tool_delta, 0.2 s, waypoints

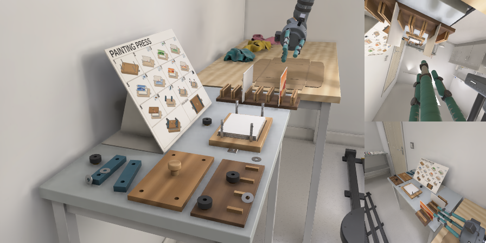R 387 255 1280, -36 24 -90, 51 86 2, 36. Base. Camera 416, -1 37 93, 100 2 0

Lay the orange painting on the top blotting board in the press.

R544583511511497504500 B500501500
